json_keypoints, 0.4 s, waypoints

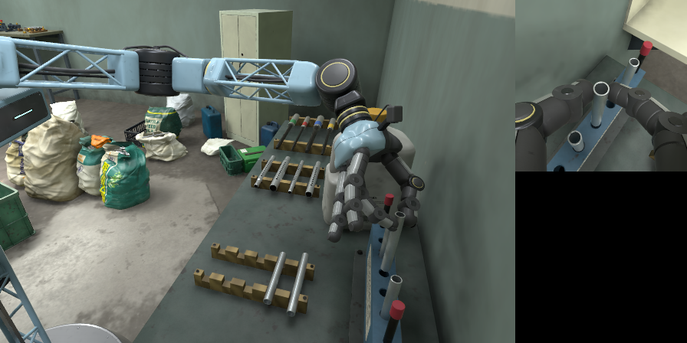R 890 -49 1046, 25 -80 -55, -95 -32 3, 10, tips 0 -18 176, 30 94 176, 0 15 178, -30 103 174. Camera 677 -473 1364, -3 87 -49, 100 3 0
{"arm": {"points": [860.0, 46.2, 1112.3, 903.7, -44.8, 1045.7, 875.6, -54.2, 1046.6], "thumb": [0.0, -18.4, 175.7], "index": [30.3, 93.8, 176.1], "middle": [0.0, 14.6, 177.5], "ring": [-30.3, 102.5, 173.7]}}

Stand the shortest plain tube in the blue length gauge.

{"arm": {"points": [860.0, 45.9, 1102.0, 899.2, -46.6, 1035.5, 880.2, -52.9, 1036.2], "thumb": [0.0, -9.6, 172.7], "index": [30.3, 94.7, 176.1], "middle": [0.0, -0.8, 171.0], "ring": [-30.3, 108.4, 169.4]}}
